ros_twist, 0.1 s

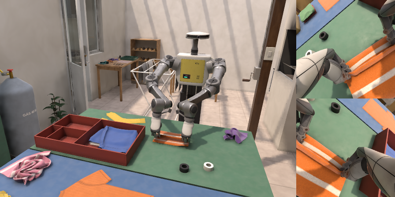R 782 -145 844, -44 0 -90, 90 0 -44, 0, tips 17 42 135, 26 56 136, 7 56 135, -11 51 131. L 784 44 844, -44 0 -90, -90 0 44, 0, tips 17 -39 135, 26 -54 136, 7 -55 135, -11 -51 131. Base. Camera 2061 149 1595, -90 -26 -34, -29 96 2

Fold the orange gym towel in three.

right_twist: {linear: {x: -0.002, y: -0.003, z: -0.004}, angular: {x: 0.04, y: 0.05, z: 0.00}}
right_gripper: {position: 0.000}
right_thumb: {thumb_x: 0.000, thumb_y: 0.000, thumb_z: 0.000}
right_index: {index_x: 0.000, index_y: 0.000, index_z: 0.000}
right_middle: {middle_x: 0.000, middle_y: 0.000, middle_z: 0.000}
right_ring: {ring_x: 0.000, ring_y: 0.000, ring_z: 0.000}
left_twist: {linear: {x: 0.000, y: 0.000, z: 0.000}, angular: {x: 0.00, y: 0.00, z: 0.00}}
left_gripper: {position: 0.000}
left_thumb: {thumb_x: 0.000, thumb_y: 0.000, thumb_z: 0.000}
left_index: {index_x: 0.000, index_y: 0.000, index_z: 0.000}
left_middle: {middle_x: 0.000, middle_y: 0.000, middle_z: 0.000}
left_ring: {ring_x: 0.000, ring_y: 0.000, ring_z: 0.000}
cmd_vel: {linear: {x: 0.000, y: 0.000}, angular: {z: 0.00}}
